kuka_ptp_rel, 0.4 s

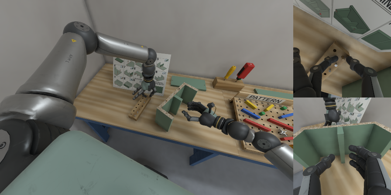R joints 38 54 -60 113 -24 5 143, 530 -33 118, 34 87 -35, 93 -36 1, 36, tips 0 -28 145, 23 26 147, 0 26 147, -23 26 147. L joints 103 32 -125 87 -62 12 -91, 582 240 51, 0 0 -100, 57 -82 0, 19, tips 0 19 145, 23 -102 129, 0 -18 147, -23 -103 129. Torso joints 714. Base. Camera 125 33 636, 57 28 -77, 43 -90 0

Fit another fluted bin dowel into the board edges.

R: GRIP(36.1)
L: PTP_REL {A1 -0.15, A2 -0.06, A3 -0.04, A4 -0.18, A5 0.11, A6 -0.03, A7 -0.08}
L: GRIP(19.6)
